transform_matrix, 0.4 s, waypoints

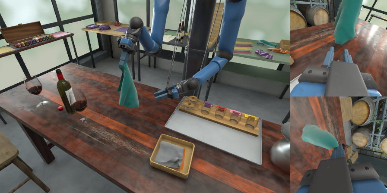R 565 -151 359, 64 6 -77, 76 7 64, 2. L 458 5 147, 67 -68 -31, -71 -70 1, 31. Base. Camera 1130 426 724, -64 -49 -59, -60 80 -1
right matrix: -0.091 0.763 0.640 0.565 0.996 0.071 0.057 -0.151 -0.002 0.643 -0.766 0.359; gripper: 0.002
left matrix: 0.221 -0.710 0.669 0.458 -0.216 -0.704 -0.676 0.005 0.951 0.005 -0.309 0.147; gripper: 0.031
base: 0.000 0.000 0.000

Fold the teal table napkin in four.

right matrix: -0.091 0.763 0.640 0.565 0.996 0.071 0.057 -0.151 -0.002 0.642 -0.766 0.359; gripper: 0.004
